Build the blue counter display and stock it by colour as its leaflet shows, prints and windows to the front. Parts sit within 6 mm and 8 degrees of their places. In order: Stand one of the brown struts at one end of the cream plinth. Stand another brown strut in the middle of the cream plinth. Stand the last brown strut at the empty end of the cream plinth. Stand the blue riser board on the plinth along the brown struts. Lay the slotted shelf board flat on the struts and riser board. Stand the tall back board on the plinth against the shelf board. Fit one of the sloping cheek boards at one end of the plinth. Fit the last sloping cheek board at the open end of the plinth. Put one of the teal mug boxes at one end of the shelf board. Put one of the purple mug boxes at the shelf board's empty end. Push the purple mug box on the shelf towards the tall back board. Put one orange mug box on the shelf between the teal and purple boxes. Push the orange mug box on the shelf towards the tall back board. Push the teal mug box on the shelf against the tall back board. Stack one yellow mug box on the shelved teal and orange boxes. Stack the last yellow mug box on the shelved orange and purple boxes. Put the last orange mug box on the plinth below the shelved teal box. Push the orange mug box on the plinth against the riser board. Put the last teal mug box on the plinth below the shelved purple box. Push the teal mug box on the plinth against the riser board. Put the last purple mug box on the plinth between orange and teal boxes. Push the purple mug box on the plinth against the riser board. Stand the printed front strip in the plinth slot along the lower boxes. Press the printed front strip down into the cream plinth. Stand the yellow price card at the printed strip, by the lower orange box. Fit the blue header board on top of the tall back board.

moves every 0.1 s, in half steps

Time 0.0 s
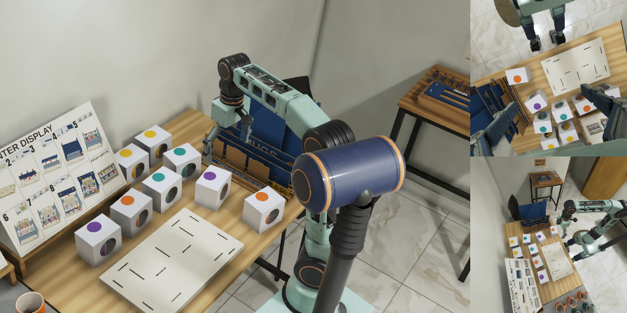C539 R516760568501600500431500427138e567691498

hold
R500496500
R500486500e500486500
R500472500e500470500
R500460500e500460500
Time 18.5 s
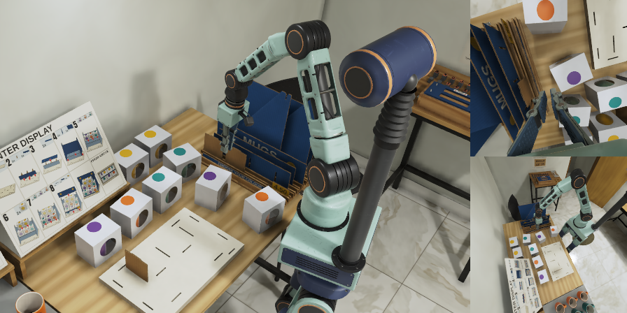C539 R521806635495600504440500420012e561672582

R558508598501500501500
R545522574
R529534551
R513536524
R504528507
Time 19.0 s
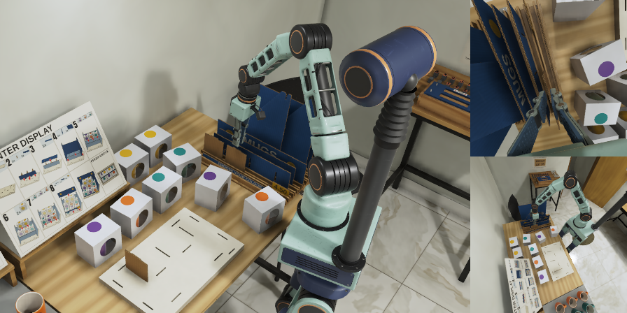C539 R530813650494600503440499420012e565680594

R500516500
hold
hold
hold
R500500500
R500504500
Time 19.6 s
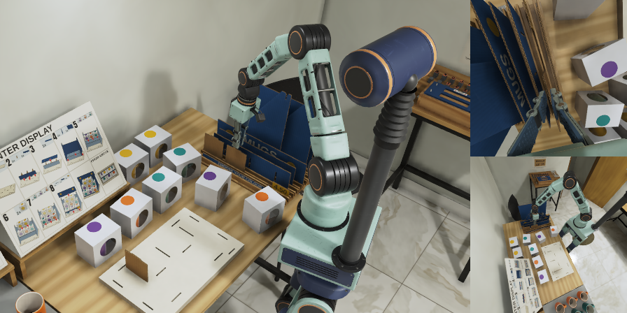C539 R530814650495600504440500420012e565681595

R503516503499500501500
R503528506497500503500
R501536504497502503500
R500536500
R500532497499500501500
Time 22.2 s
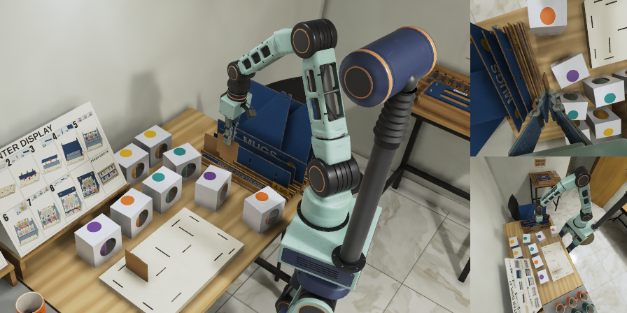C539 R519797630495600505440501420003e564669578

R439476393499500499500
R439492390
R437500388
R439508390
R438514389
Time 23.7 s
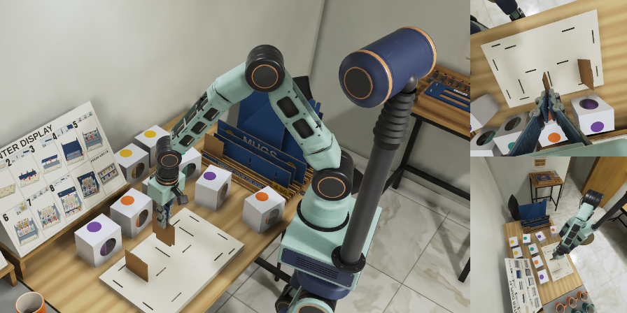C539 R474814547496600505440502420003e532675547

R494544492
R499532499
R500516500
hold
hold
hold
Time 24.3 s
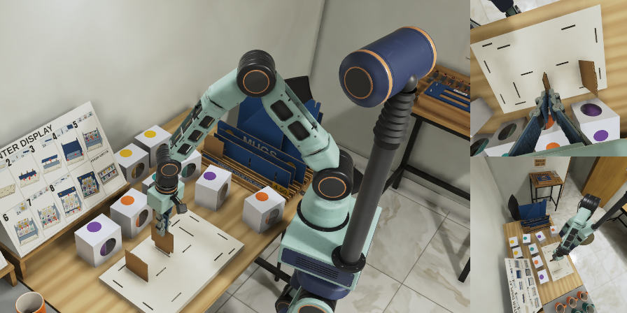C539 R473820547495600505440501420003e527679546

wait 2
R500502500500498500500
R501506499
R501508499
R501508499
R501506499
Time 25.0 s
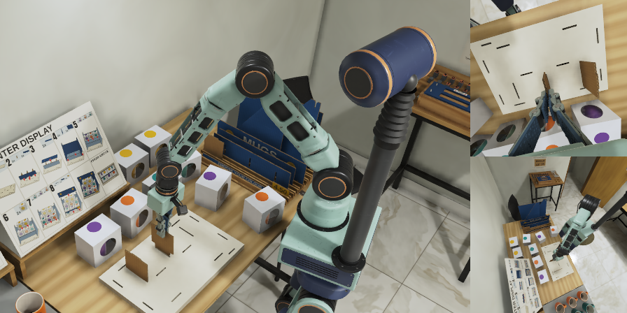C539 R474821546495600505441501419003e527679546

R500508500
R500510500
R500510500
R500510500
R500500500
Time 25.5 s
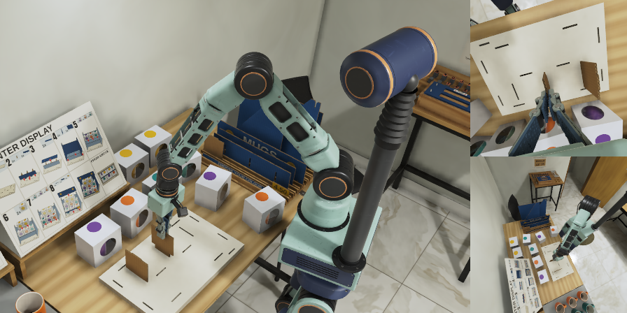C539 R474823546495600505441501419003e526680546

hold
hold
hold
hold
hold
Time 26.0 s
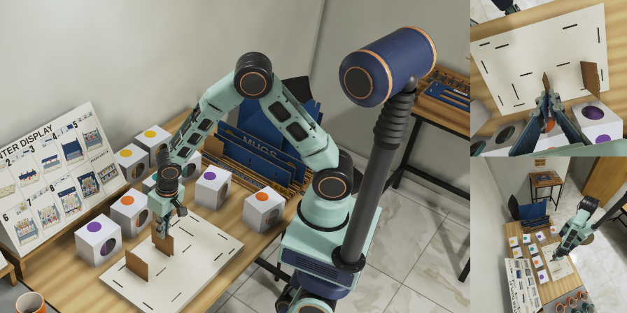C539 R474823546495600505441501419003e526680546

hold
hold
hold
R501502499
R501506499
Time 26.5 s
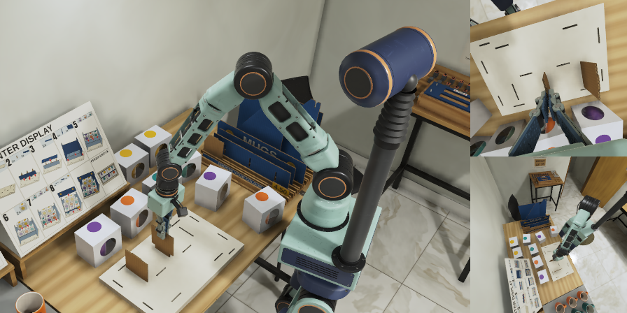C539 R474823546495600505441501419003e526680546

R500508500
R500510500
R500512500
R500512500
R500510500
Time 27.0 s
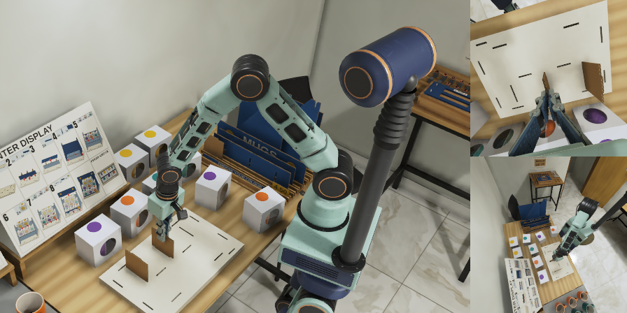C539 R474826546495600505441501419003e524682546

R500510500
hold
hold
R499504501
hold
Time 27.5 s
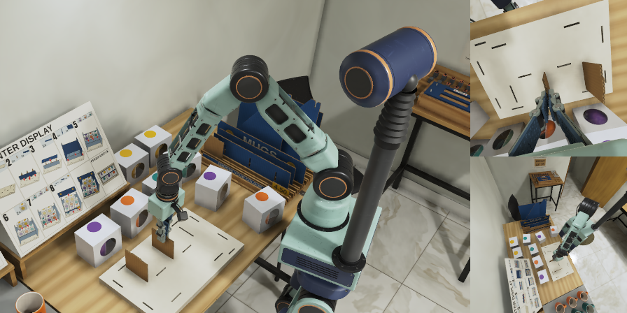C539 R474826546495600505441501419003e523682545

hold
hold
R500500500
hold
hold
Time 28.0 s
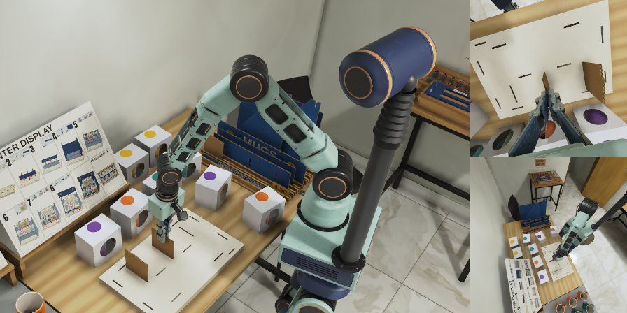C539 R474826546495600505441501419003e523682546

hold
R500500500500500500510
R500500500500500500506
hold
hold
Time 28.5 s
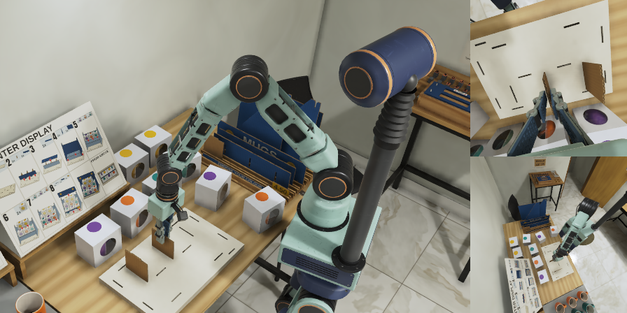C539 R474826546495600505441501419012e523682546

R500494500
R500474500
R503456503
R507446515
R515450539
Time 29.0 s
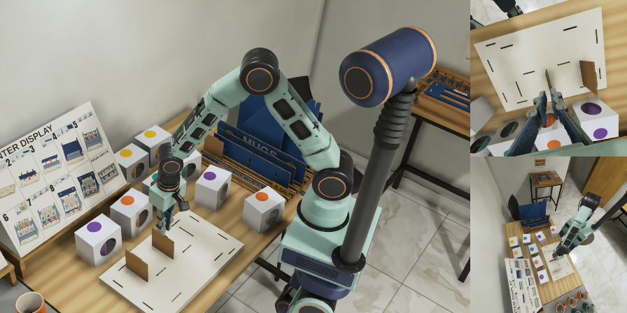C539 R475817548495600505441501419012e529677547

R525462578
R534476609
R535484621
R537488625500500500500
R537490628
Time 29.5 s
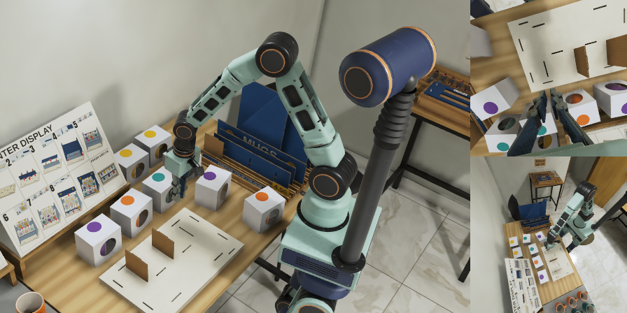C539 R484811579495600504441500419012e540673560

R537490628
R538492630
R538492627501502501500
R538490627
R538490630
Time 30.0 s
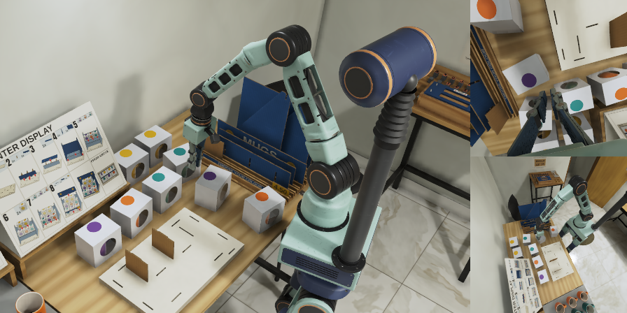C539 R494808614494600504440500420012e548675576

R538492627e530522560
R538490630
R540492628
R537494625
R535498624
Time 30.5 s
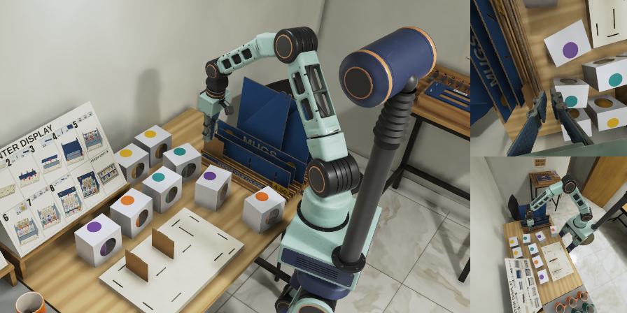C539 R505806649495600504440500420012e556683593

R534506611501502501500
R526522585
R516534555
R505536524
R500528506
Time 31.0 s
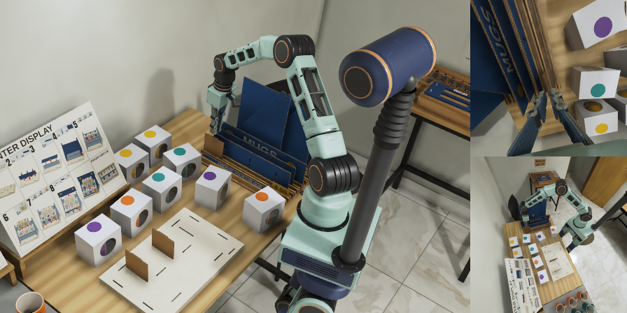C539 R510812666494600503440499420012e557694604

R500514500
R501506499
hold
hold
R501514501499500501500
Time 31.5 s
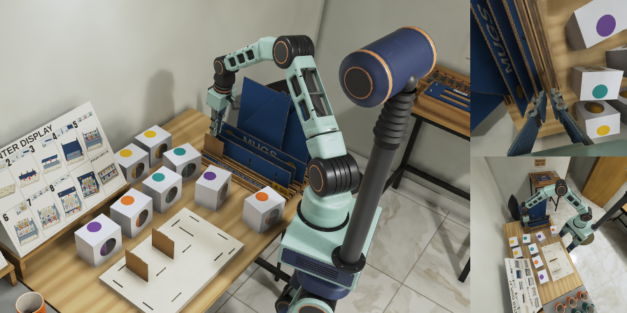C539 R510815665494600504440500420012e557695605

R503530506497500503500
R503538506
R500536503499500501500
R499532499
R499526499
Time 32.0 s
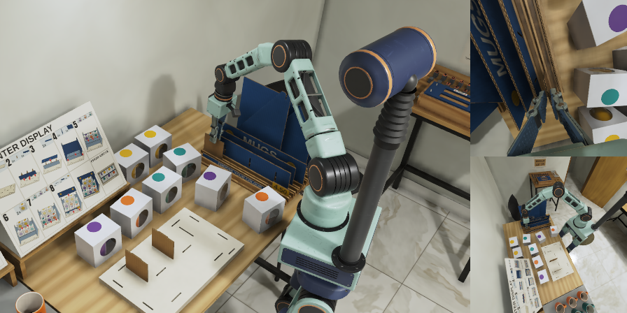C539 R510824666493600502440497420012e557700609

R500516500
hold
hold
R500498500500500500488
hold
R500500500
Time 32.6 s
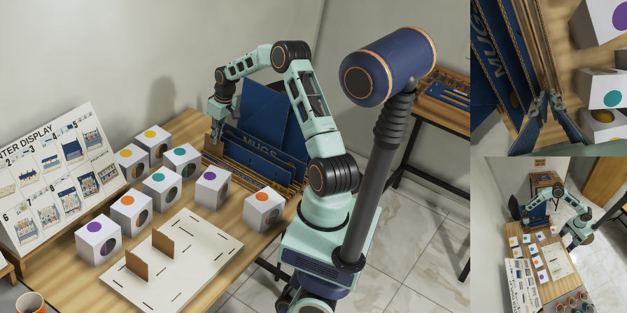C539 R510825666493600502440498420004e556701609

hold
hold
hold
hold
hold
R500480500
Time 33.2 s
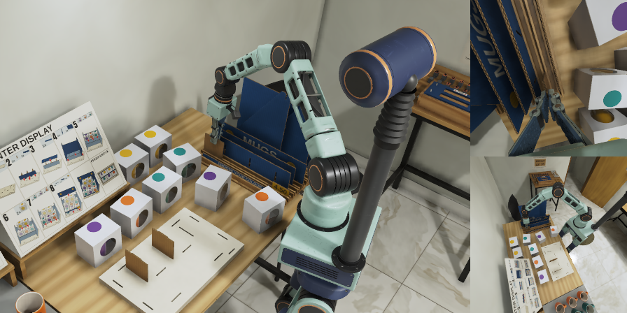C539 R510825666493600502440497420003e556701609

R501458499
R501446496
R501444487
R501436459500500497500
R501430428501500496500
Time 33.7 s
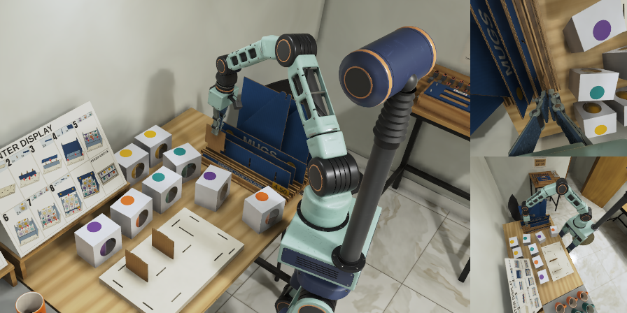C539 R510811662493600503440498420003e558691602

R496432404501500496500
R492442394501500496500
R485456390e508442429
R477466383
R472480383
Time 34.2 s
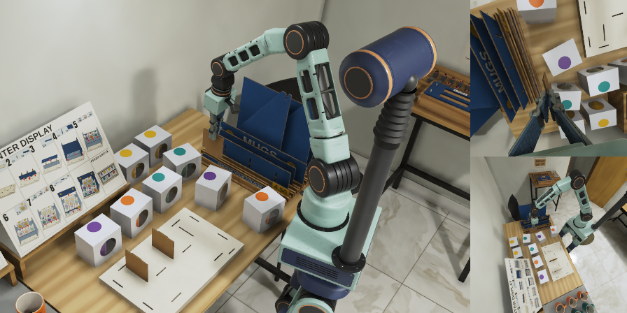C539 R508796633495600505440501420003e560672582

R465490382
R465500382497498500500
R465506382499498501500
R466516383
R466526383
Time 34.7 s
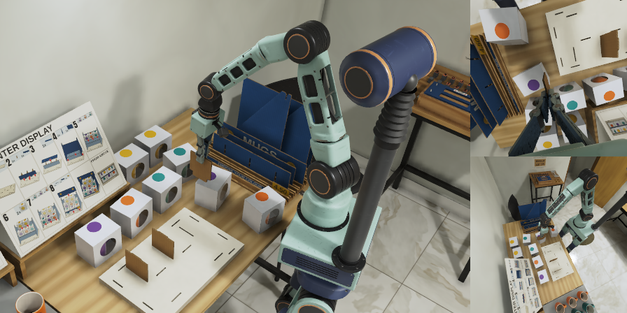C539 R498797601495600506440501420003e557666566

R469538386
R473544390
R476550401
R481556414
R487556445
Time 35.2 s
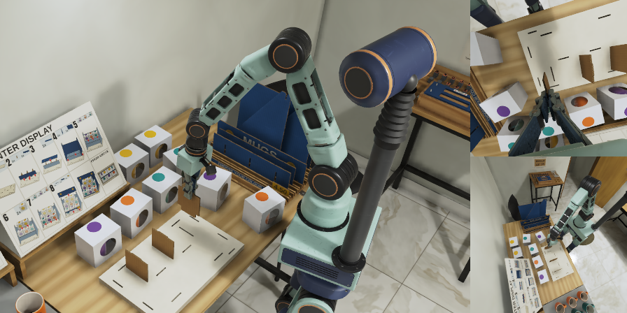C539 R491809573495600505440501420003e546669559

R494554475499498499500
R499544493
R499530499
R501516499
hold
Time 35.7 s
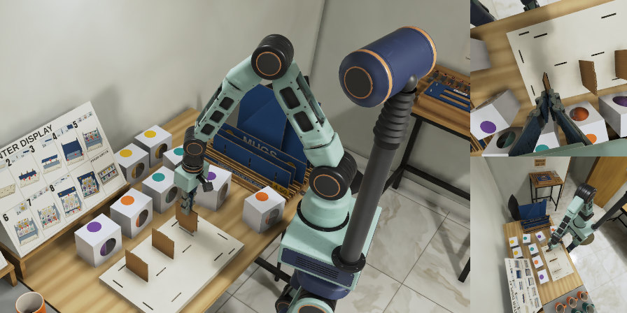C539 R491820569496600505441501419003e537674559

hold
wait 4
R500502500
R501506496
R501508496
R501508499
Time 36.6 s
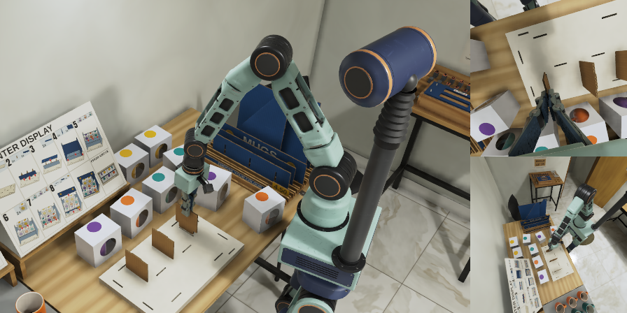C539 R491821569495600505441501419003e536674559

R501508499
R500508500
R500510500
R500510500
R500510500
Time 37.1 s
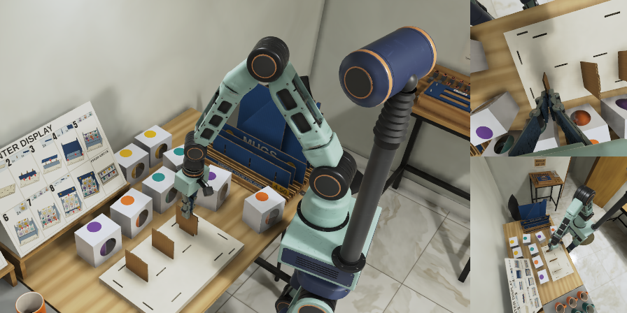C539 R491823569495600505441501419003e535676559

R500512500
R500512500
R500512500
R500510500
R500508500
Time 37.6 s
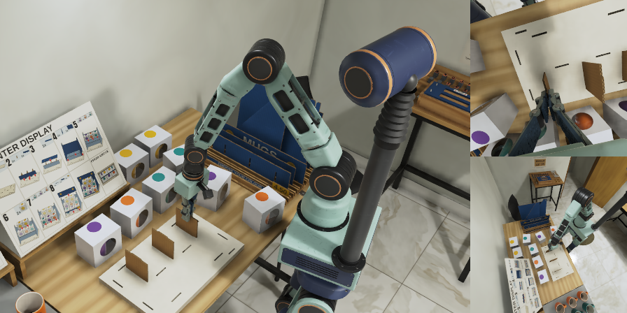C539 R491826569495600505441501419003e532678559

R500506500
hold
R500500500
hold
hold
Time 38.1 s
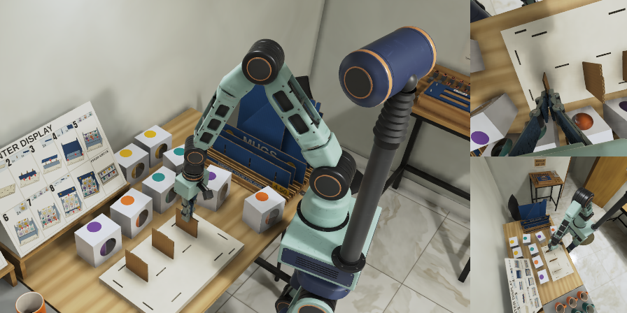C539 R491826569495600505441501419003e532678559

hold
hold
hold
R500500500500500500510
R500500500500500500506
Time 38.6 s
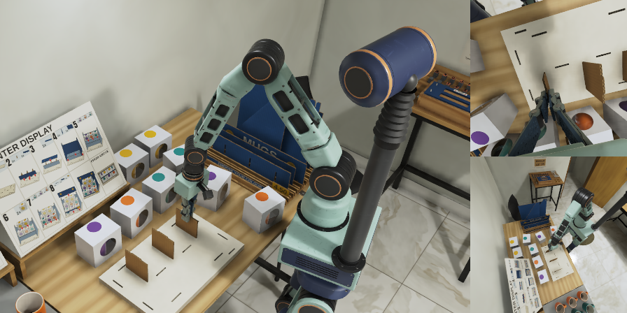C539 R491826568495600505441501419009e532678559

hold
hold
R501490501
R503466500
R506448506
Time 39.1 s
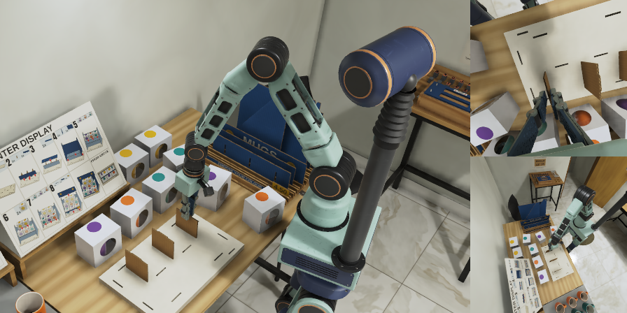C539 R491821569495600505441501419012e535676559

R513444518500500503500
R525452546
R541466582503500503500
R549480604504500504500
R555486613503500506500
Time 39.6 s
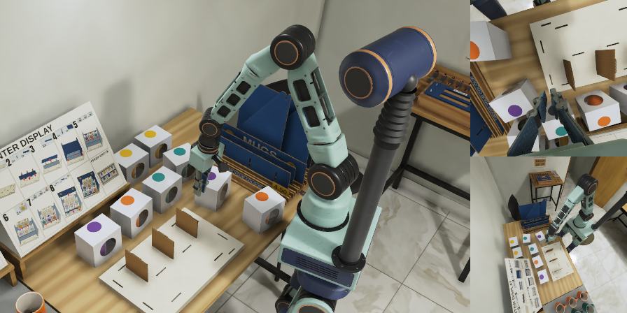C539 R501812587492599507441501419012e549669564

R556490617503502506500
R558492618506502506500
R555492615506500506500
R556492617506500506500
R555492615504500504500
